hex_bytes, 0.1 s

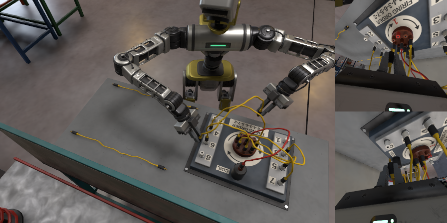R 88 832 466, 49 79 -37, 61 0 80, 15. L 374 791 567, -50 84 -21, 40 1 -92, 15. Base. Camera 1033, -4 80 59, 100 5 0

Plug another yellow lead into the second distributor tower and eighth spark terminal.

80E7FB88F8097EE807FFF8158AF8E97B380479CFFF800800800
